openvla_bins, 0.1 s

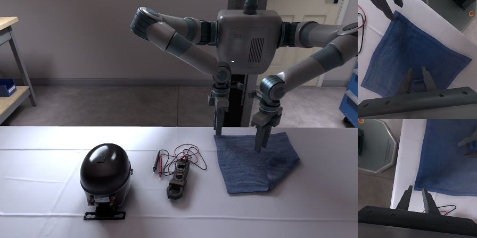R 167 47 1161, 1 88 47, 5 47 -88, 34. L 321 108 1060, 0 83 56, 74 -38 55, 31. Camera 733, 0 -83 -56

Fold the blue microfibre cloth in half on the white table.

128 128 128 128 128 128 68 129 128 128 129 129 128 61
